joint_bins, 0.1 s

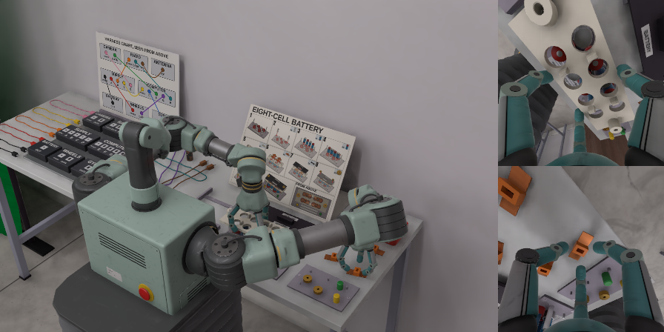R joints 101 43 -126 90 -101 72 7, 529 -304 34, 0 0 -100, -97 -26 0, 44, tips 0 -30 146, 26 15 146, -26 15 146. L joints 89 15 -94 105 -124 105 57, 430 3 100, -2 0 -100, 100 0 -2, 98, tips 0 66 146, 44 -29 146, -44 -29 146. Torso joints 343. Base. Camera -717 -860 1263, 67 51 -55, 59 -81 -3

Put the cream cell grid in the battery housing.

128 128 128 128 128 128 128 79 128 128 128 128 128 128 128 128 128 126 128 127 128 126 127 128 150 128 128 128 128 128 128 128 128 128 128 128 128 128
